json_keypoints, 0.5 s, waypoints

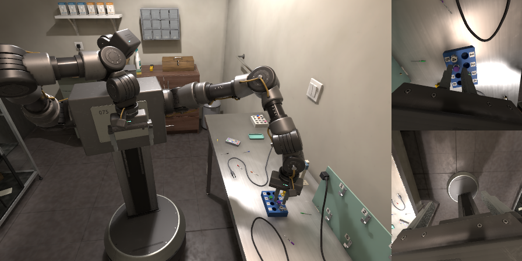R 315 33 307, 0 0 -100, 0 -100 0, 110. L 513 553 57, 0 0 -100, -67 -74 0, 21. Base. Camera 955 54 757, -80 26 -55, 30 95 1
{"right": {"points": [314.9, 32.8, 426.6, 315.0, 97.8, 306.6, 314.9, -32.2, 306.6]}, "left": {"points": [513.0, 553.0, 177.5, 499.3, 537.3, 57.5, 527.0, 568.1, 57.4]}, "base": [0.0, 0.0, 0.000]}

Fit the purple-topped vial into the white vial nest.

{"right": {"points": [315.7, 32.4, 426.5, 315.8, 97.5, 306.5, 315.6, -32.5, 306.5]}, "left": {"points": [512.9, 553.0, 163.5, 499.3, 537.3, 43.5, 527.0, 568.1, 43.5]}, "base": [-0.1, 0.0, 0.001]}
